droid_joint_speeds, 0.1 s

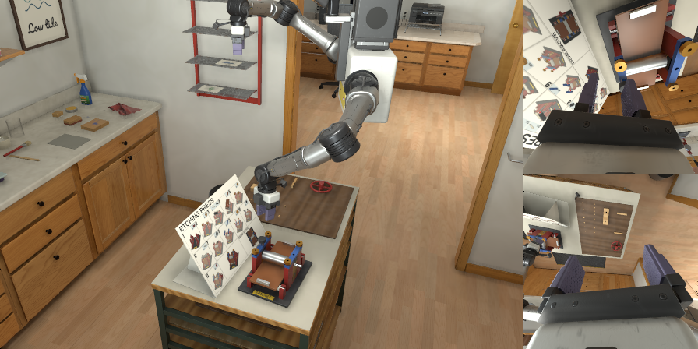R joints 122 21 -99 79 -62 98 -123, 544 -87 699, 0 0 -100, 0 -100 0, 94. L joints 82 74 -120 106 69 -57 -98, 395 473 225, 2 10 -100, -67 74 6, 39. Torso joints 747. Base. Camera 345 1841 1195, 4 -86 -50, -100 -5 1

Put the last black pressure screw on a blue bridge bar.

[0.01, -0.01, 0.00, -0.03, 0.01, 0.02, -0.01, 0.00, 0.38, -0.38, -0.33, 0.49, -0.24, -0.50, 1.49, 0.58, -0.009, 0.000, 0.000, 0.00]
